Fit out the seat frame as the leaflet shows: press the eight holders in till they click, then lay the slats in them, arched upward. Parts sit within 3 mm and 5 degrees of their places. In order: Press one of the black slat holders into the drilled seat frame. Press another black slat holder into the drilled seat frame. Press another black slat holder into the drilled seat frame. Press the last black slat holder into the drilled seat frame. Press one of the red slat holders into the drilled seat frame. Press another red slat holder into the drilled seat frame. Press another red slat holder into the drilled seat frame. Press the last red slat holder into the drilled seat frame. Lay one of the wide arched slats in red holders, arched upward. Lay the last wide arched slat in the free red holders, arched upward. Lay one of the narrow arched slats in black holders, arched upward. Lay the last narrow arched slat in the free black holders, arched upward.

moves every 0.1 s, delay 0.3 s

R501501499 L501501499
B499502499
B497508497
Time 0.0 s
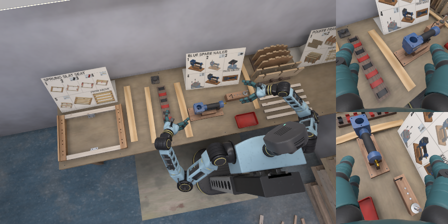C571 R622784381424561521521494597112t519434631i519566631m481566631r481434631e721792338 L514777334536551578592492463112t519566631i519434631m481434631r481566631e526802245

B494516495
B492524493
B489532490
B486539488
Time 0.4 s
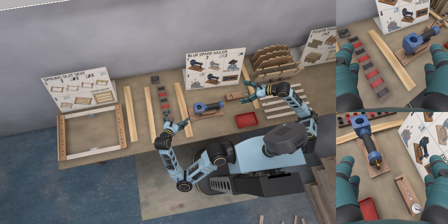C571 R622784380424561521522494597112t519434631i519566631m481566631r481434631e720792337 L513777334536551578592492462112t519566631i519434631m481434631r481566631e525802245

B484546486
B483551484
B481555482
B480559481
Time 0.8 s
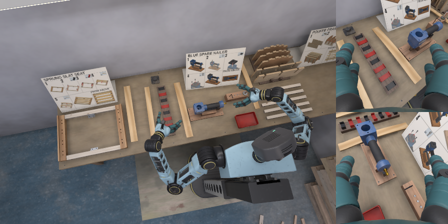C571 R610784373425561523525494597112t519434631i519566631m481566631r481434631e709792327 L501777330539551577591492459112t519566631i519434631m481434631r481566631e512802241

B479562480
B479564480
B478564480
B478563480
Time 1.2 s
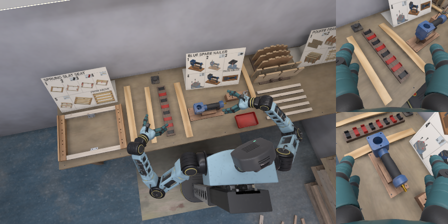C571 R592784362426561528530494595112t519434631i519566631m481566631r481434631e689792312 L480777326543551575589492454112t519566631i519434631m481434631r481566631e487802236

B479562480
B480560481
B481556482
B482551484
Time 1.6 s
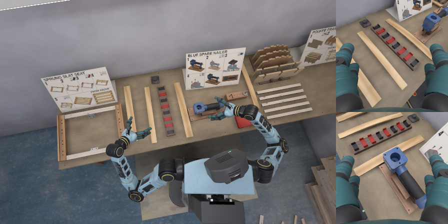C571 R571784350428561532536494593112t519434631i519566631m481566631r481434631e665792295 L457777322548551572586492449112t519566631i519434631m481434631r481566631e459802232

B484546486
B486540487
B489533489
B491526492
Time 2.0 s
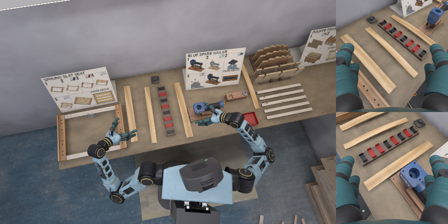C571 R552784342430562536541494591112t519434631i519566631m481566631r481434631e643792281 L437778319552551569583492444112t519566631i519434631m481434631r481566631e433802230

B494518495
B496510497
hold
hold
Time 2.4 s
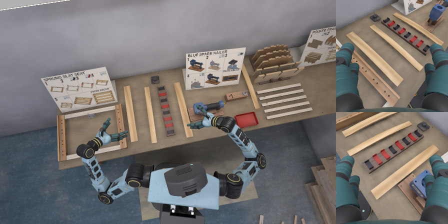C571 R541784338431562538544494590112t519434631i519566631m481566631r481434631e629792273 L426777319554551568581492442112t519566631i519434631m481434631r481566631e418802229

hold
hold
hold
hold
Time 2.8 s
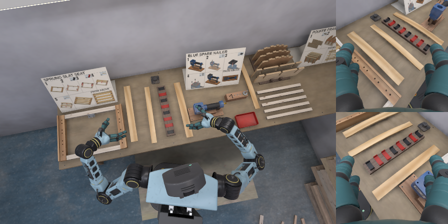C571 R541784337431561538544494589112t519434631i519566631m481566631r481434631e626792272 L425777318554551567581492442112t519566631i519434631m481434631r481566631e415802229

hold
L501500499
hold
hold
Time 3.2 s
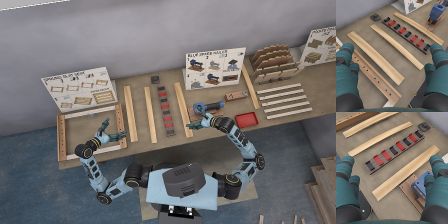C571 R541784337431561538544494590112t519434631i519566631m481566631r481434631e626792272 L425777318554551567581492442112t519566631i519434631m481434631r481566631e415802229

R497504498500503500500t500504500i500496500m500496500r500504500 L507505509500498500500t500495500i500505500m500505500r500495500
R493508497500506500500t500512500i500488500m500488500r500512500 L515509519500495501500t500488500i500512500m500512500r500488500
R488513496500509500500t500512500 L524514531500492501500t500488500i500512500m500512500r500488500
R484517496499511501500t500511500i500489500m500489500r500511500 L530517539500489502500t500489500i500511500m500511500r500489500
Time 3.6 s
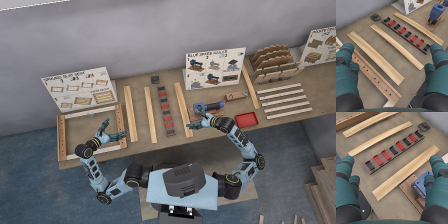C571 R541784337431561538544494589112t519434631i519566631m481566631r481434631e626792272 L425777319554551567581492442112t519566631i519434631m481434631r481566631e415802229

R481519495499513501500t500511500i500489500m500489500r500511500 L534520543500488502500t500489500i500511500m500511500r500489500
R480520494499515501500t500511500i500489500m500489500r500511500 L536520544501487502500t500489500i500511500m500511500r500489500
R480520494500515501500t500511500i500490500m500490500r500510500 L537521544501487501500t500489500i500511500m500511500r500489500
R480520494500515501500t500504500i500490500m500490500r500510500 L538521543501487501500t500496500i500510500m500510500r500490500
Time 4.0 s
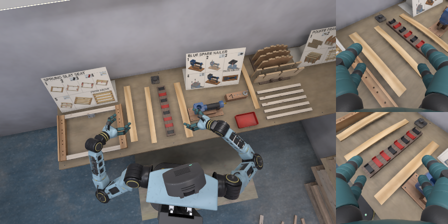C571 R536789337436562546554495584088t519449631i519553632m481553632r481447632e625794272 L433782331546553572587493450087t519551631i519448631m481448631r481552631e414802230

R480521494500515501500t500504500i500496500m500496500r500504500 L540522542500487501500t500496500i500504500m500504500r500496500
R479521494500515501500t500503500i500496500m500496500r500504500 L541522542500487502500t500497500i500504500m500504500r500496500
R479521494500515501500i500496499m500496499r500504499 L541523541500487502500t500493499i500510499m500510499r500490499
R480521494500515501500t500512498i500481497m500481497r500519497 L539524540500486502500t500498500i500502500m500502500r500498500e500494566
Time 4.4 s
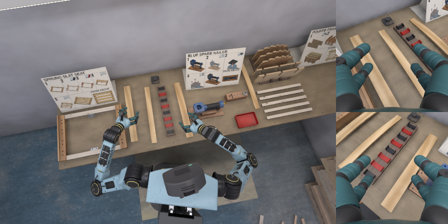C571 R529796335445561556569496572065t519460631i519541632m481541632r481459632e619800272 L446790347533554578593494465064t519540631i519460631m481460631r481540631e407798238

R480522494499515501500t500505499i500493499m500493499r500507499 L538524539500485501500e520514564
R480521494500515501500t500498500i500503500m500503500r500497500 L540524539500486501500t500502500r500503500
R480522493500515501500 L543524538500486501500
R480522493500515501500 L545525537500486502500
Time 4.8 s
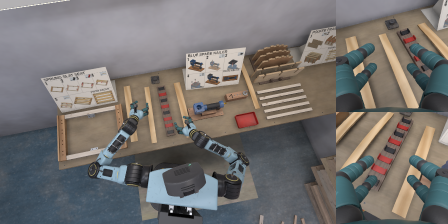C571 R521804334455561565581497558046t519468631i519530630m481530630r481470630e610807273 L459799363518556581598496481054t519536631i519465631m481465631r481535631e402793259

R480523493500515501500e468512499 L547526535500486502500
R480524494500515501500e469510499 L547528534499486502500
R482524494500514501500e471509498 L546529532499486501500
R484523494500512501500 L543529528499487501500
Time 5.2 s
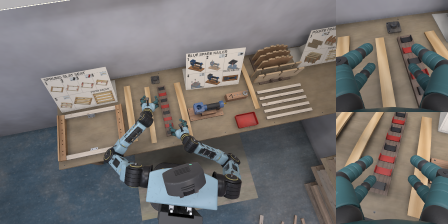C571 R514811332468561572591498542057t519463631i519536631m481536631r481464631e598813272 L473808377502557582600498499058t519537631i519463631m481463631r481537631e419804279

R487520495500509501500 L536526521500490501500
R491517496500507501500 L527522513500493501500
R495511497 L516515506
R498506498
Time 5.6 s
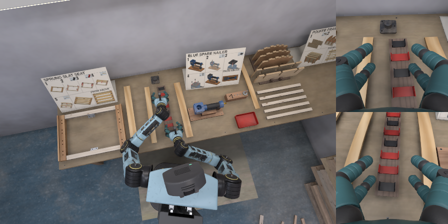C571 R508819331480561577597499526057t519463631i519537631m481537631r481463631e588816270 L488818389487558580599500516058t519537631i519463631m481463631r481537631e441809291

hold
hold
hold
hold
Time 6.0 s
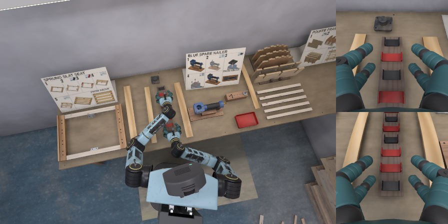C571 R506823331483561577598500521057t519463631i519537631m481537631r481463631e584818269 L493823391483558580598500521058t519537631i519463631m481463631r481537631e450810294

L500500499500499500500
hold
R501501498
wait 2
R500501499
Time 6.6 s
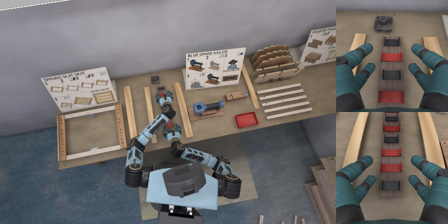C571 R506823331483561577598500521057t519463631i519537631m481537631r481463631e584818269 L493823391483558579598500521058t519537631i519463631m481463631r481537631e451810294

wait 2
R499509499 L500510499
R499518498500501500500 L500519499500501500500e497501498
R498527498 L500529499e497503495
R498530498 L500533498e498503494
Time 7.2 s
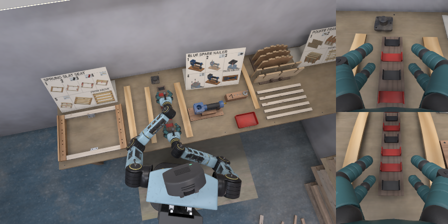C571 R506823330483561577598500521057t519463631i519537631m481537631r481463631e585818269 L493823391482558579598500521058t519537631i519463631m481463631r481537631e451810294

R499529498 L500532498e500504494
R500524498 L501526498e501503496
R501516498 L501515499
L501507499
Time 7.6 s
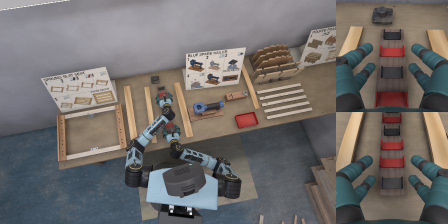C571 R505832330484561577598500520057t519463631i519537631m481537631r481463631e585819266 L493833391483558580598500521058t519537631i519463631m481463631r481537631e450811292

hold
hold
hold
hold
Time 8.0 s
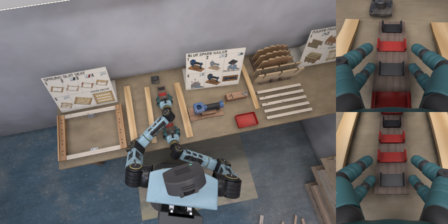C571 R506837330484561577598500520057t519463631i519537631m481537631r481463631e586819265 L493838391483558580598500521058t519537631i519463631m481463631r481537631e450812291

Rt500506500i500494500m500494500r500506500 Lt500494500i500506500m500506500r500494500
Rt500512500i500488500m500488500r500512500 Lt500488500i500512500m500512500r500488500
Rt500512500i500488500m500488500r500512500 Lt500488500i500512500m500512500r500488500
Rt500503500i500495500m500495500r500505500 Lt500497500i500505499m500505499r500496499
Rt500509497i500485496m500483496r500517496 Lt500491497i500516495m500517495r500483495
Rt500518493i500472489m500469488r500531488 Lt500482493i500529488m500531487r500469488
Rt500524490i500465482m500460481r500540481 Lt500476490i500536482m500541480r500459481
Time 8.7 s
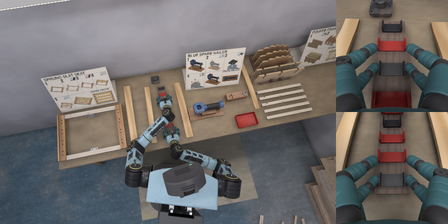C571 R506837330484561577598500521038t519473631i519528631m481529631r481471631e586819265 L493838391483558580598500521039t519527631i519472632m481471632r481529631e450812291

Rt500515494i500477488m500461482r500539482 Lt500484493i500524487m500539481r500460481
R500499500t500487506i500519508m500495500r500505500 L500500499t500497500i500505499m500533486r500466486
R500490499m500494500r500506500 L500495499t500513506i500479509m500505500r500494500
R501480499i500519508m500492500r500508500e497497508 L500489499t500513506i500479509m500506501r500493501
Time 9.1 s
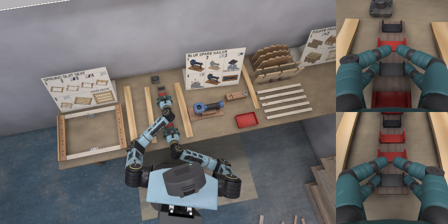C571 R506837330484561577598500521000t519491625i519503623m481528631r481472631e586819265 L493838391483558580598500521000t519510625i519497622m481473631r481528631e450812291

R503469499500498500500m500490499r500510499e500495512 L500484499m500508500r500491500
R505464500500495500500m500489499r500511499e505493513 L501480499m500510499r500489499
R511470500500489500500m500488498r500512498e518492510 L500475499m500511499r500488499
R516480500501483500500m500487498r500513498e532490507 L501470499m500512498r500487498
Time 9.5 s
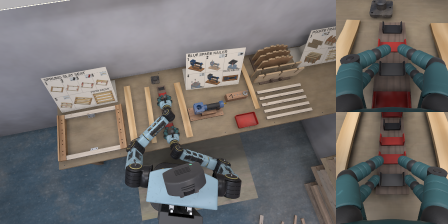C571 R506834330484561577598500521024t519479631i519519630m481529632r481471632e586819265 L493837391483558580598500521016t519519630i519486629m481471632r481529632e450812291

R519490500501480500500m500486497r500514497e542487504 L501468499m500513498r500486497
R518494500500479500500m500485497r500515497 L501466499m500515497r500485496
R517498500500478500500m500484496r500516496 L500464500501500500500m500516496
R517499500500478500500m500483496r500517496 L500464499m500517496r500484496
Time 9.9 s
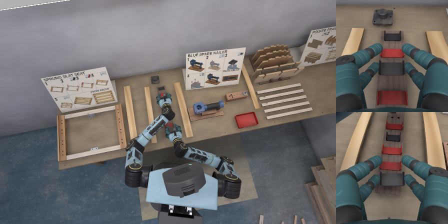C571 R509823330475561575595500532028t519478631i519522631m481528632r481472632e592817269 L493828391483558580598500520028t519523631i519478631m481471633r481528633e450810293

R516499500500478500500m500482495r500518495 L500464499m500518495r500483495e502489513
R516500500500478500500m500481495r500519495 L500464499m500519495r500482495
R515501500500478500500m500480494r500520494 L500465499m500520494r500481494
R514501501500478500500m500479494r500521494 L500465499m500521494r500480494
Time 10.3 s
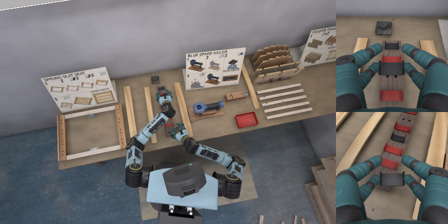C571 R514822330456561566583500556029t519478631i519522631m481528632r481472632e607811268 L493815391484558580598500520028t519523631i519478631m481471633r481528633e450808296

R513501501499479500500m500478493r500522493 L500465499m500522493r500479493
R513501501499479500500m500477493r500523493 L499467499m500523493
R512501501499479500500m500476492r500524492e520469509 L499472499500501500500m500524492r500478492e503486513
R511501502500480501500m500475492 L498478499500502500500m500524492r500477492
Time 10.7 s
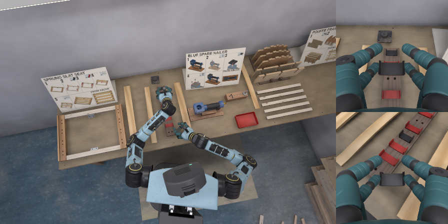C571 R519821330440561552565499576029t519478631i519522631m481528632r481472632e620801268 L493802391484558580598500520028t519523631i519478631m481472632r481528632e451805300

R509501502500483501500m500474491r500525491 L497487499500503500500m500525491r500476492
R506501501500487500500r500526491 L496495499500503500500m500526491r500474491
R503501500500492500500m500473490r500527490 L497500499500503500500m500527490
Rm500472490r500528490 L498501499r500473490
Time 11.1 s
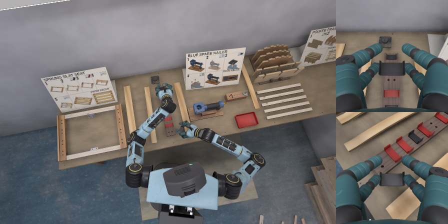C571 R523821330429561534543500590029t519478631i519522631m481528632r481472632e627792271 L493792391484558580598500519028t519523631i519478631m481472632r481528632e452801304

Rm500471489r500529489 Lm500528489r500472490
Rm500470489 Lm500529489r500471489
Rm500470488r500530488 Lr500470489
Rm500469488r500531488 Lm500530488r500469488
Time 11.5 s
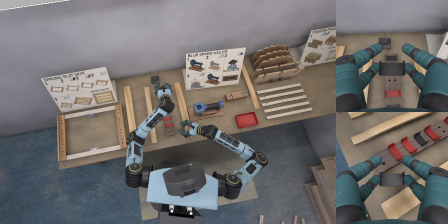C571 R525821330425561526532500595029t519478631i519522631m481528632r481472632e629789272 L492790391487558580599500516028t519523631i519478631m481473632r481528632e451800304

Rm500468487r500532487 Lm500531488r500468488
R499500499m500467486 L499501499m500532487r500467487
R498501499r500533486 L499501498r500466487
Rm500466485r500534485 Lm500533486r500466486
R499501499m500465485r500535485 Lm500534486r500465486
Rm500464484r500536484 Lm500535485r500464485
Lr500463484
Rm500463483r500537483 Lm500536484r500462484
